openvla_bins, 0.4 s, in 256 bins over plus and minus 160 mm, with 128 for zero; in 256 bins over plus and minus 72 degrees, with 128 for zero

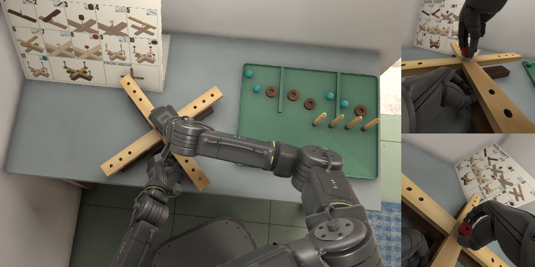R -104 -16 1067, -2 23 97, -62 -77 17, 28, tips 13 19 104, 19 60 105, 5 60 105, -8 36 47, -18 35 42. L -71 73 1113, 57 -22 79, 58 79 -20, 0, tips 15 -34 103, 14 -44 104, 6 -37 57, -8 -34 51, -18 -33 46. Base. Camera 1130, 0 -25 -97

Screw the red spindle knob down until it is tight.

128 129 129 128 112 63 109 128 126 128 128 130 128 128 131 128 128 128 131 128 128 130 128 128 128 128 128 128 0 128 132 129 128 125 130 128 128 129 128 127 129 128 128 129 128 128 128
